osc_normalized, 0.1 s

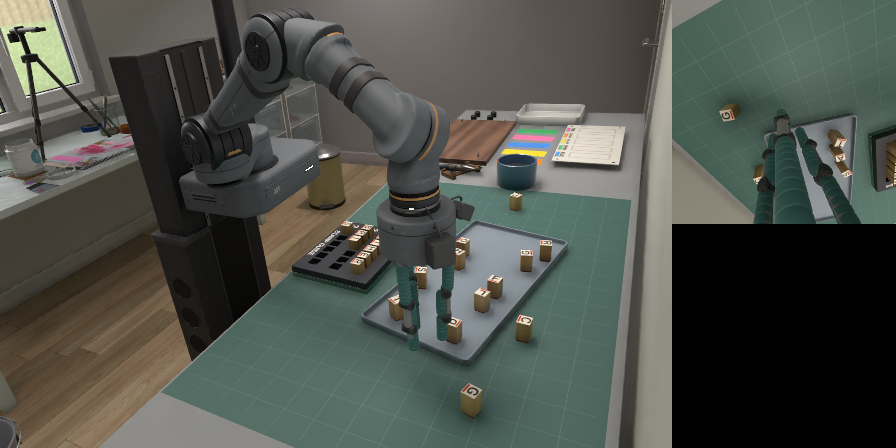R 570 -261 73, 1 1 -100, -95 -32 -2, 37. Base. Camera 791 -808 546, -48 76 -44, 87 48 -11

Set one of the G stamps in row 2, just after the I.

[0.112, -0.088, 0.001, -0.012, -0.003, -0.035, 0.42, 0.000, 0.000, 0.000]
